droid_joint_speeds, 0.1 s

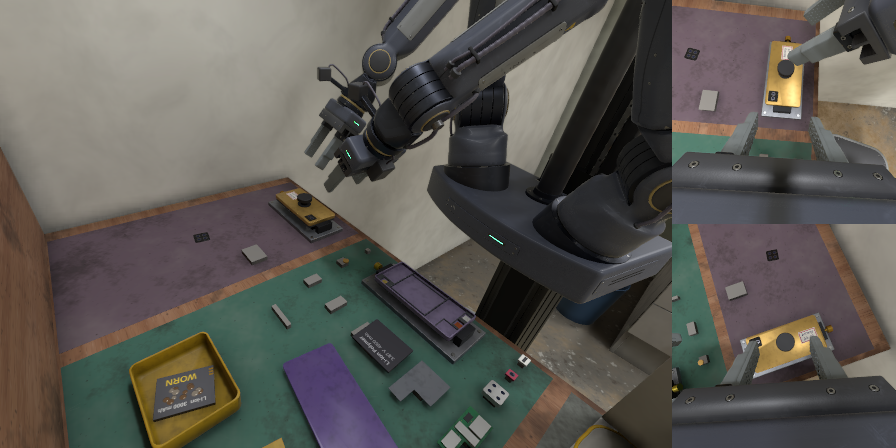R joints -50 29 -56 123 36 6 144, 487 -211 155, 56 -1 -83, -1 -100 1, 60. L joints -42 43 -23 100 49 34 89, 476 -85 156, 15 -57 -81, -97 -26 0, 60. Torso joints 511. Base. Camera 736 410 423, -38 -75 -55, -91 40 9

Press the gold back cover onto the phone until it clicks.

done
